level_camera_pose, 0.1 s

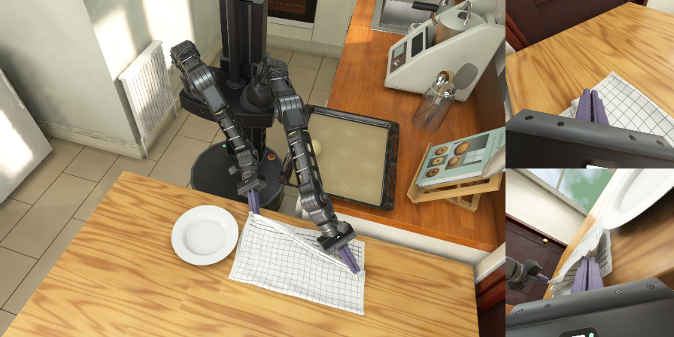R 13 1083 687, 14 18 -98, -72 70 3, 2. L 327 1042 457, 52 64 -56, -84 28 -46, 2. Camera 1112, 0 77 64, 100 0 0
R503771422514518402428570503002 L582760364552564444416528454002

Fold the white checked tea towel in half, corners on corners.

R503771422513518402428570503000 L586758373562565456424536446004
